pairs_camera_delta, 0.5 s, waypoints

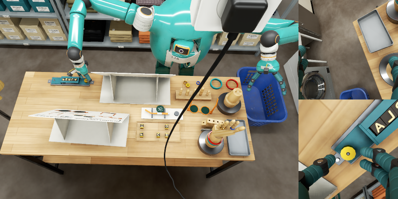R -383 -127 1334, -1 45 89, -71 -63 31, 38, tips 0 -29 145, 12 27 147, -12 26 147. L 546 -46 1033, 15 90 40, -83 -11 55, 126, tips 0 75 145, 12 -74 147, -12 -74 147. Base. Camera 2066, 1 -45 -89

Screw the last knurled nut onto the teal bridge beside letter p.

R: position x=-36 y=+48 z=-108 rotation rx=+0.2 ry=-13.7 rz=-27.7 grip=-2 thumb thumb_x=+0 thumb_y=+1 thumb_z=+0 index index_x=+0 index_y=+1 index_z=+0 middle middle_x=+0 middle_y=+1 middle_z=+0 | L: position x=+0 y=+0 z=+0 | base forward=+0 left=+0 turn_left=+0.0
